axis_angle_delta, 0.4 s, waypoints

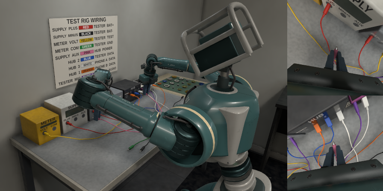R 562 -310 86, 17 -4 -98, -23 -97 0, 9. L 547 97 85, 15 5 -99, 33 -94 0, 9. Base. Camera -198 774 611, 54 -75 -38, -80 -60 4

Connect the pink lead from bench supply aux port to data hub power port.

right position: 4.0 6.4 -1.3; rotation: 0.01 -0.02 1.00 13.5; gripper: 0.0
left position: 5.8 -0.7 -1.4; rotation: -0.01 -0.04 -1.00 18.6; gripper: 0.0
base: 0.0 0.0 0.0
